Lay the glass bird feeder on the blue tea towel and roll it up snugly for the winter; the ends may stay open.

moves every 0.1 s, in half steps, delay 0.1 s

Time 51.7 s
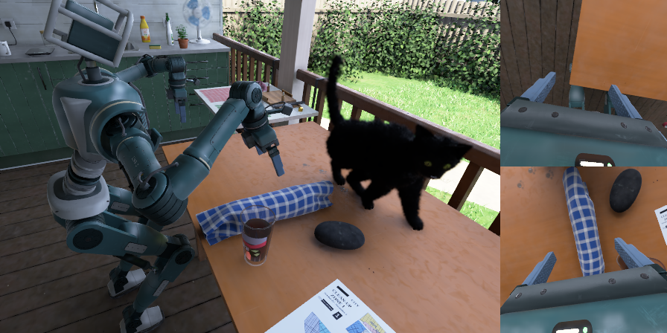C532 R520601418534593515540500408110e461588358 L430619532499600499540500408100e384580590

hold
hold
hold
hold
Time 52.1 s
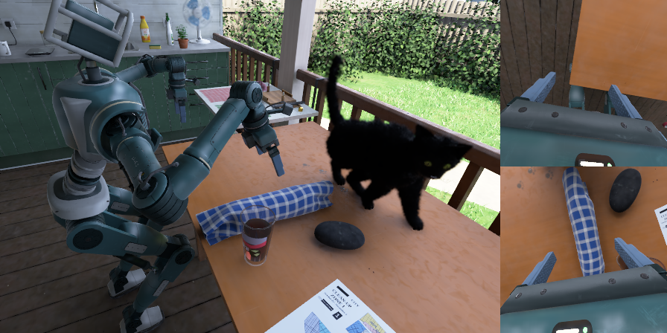C532 R520601418534593515540500408110e461588358 L430619532499600499540500408100e384580590

hold
hold
hold
hold
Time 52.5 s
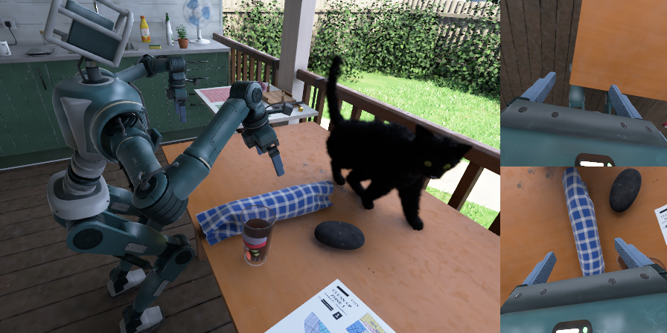C532 R520601418534593515540500408110e461588358 L430619532499600499540500408100e384580590

done
